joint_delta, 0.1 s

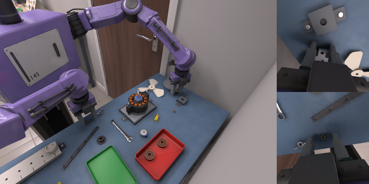R joints 98 26 70 131 60 87 -80, 294 -33 32, 0 0 -100, -38 -93 0, 46. L joints 110 34 37 69 -35 -72 -15, 607 323 20, 0 0 -100, -79 -61 0, 32. Torso joints 716. Base. Camera 646 -289 544, -29 67 -68, 91 41 1

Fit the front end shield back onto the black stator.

R499500497500497497501500 B500500500
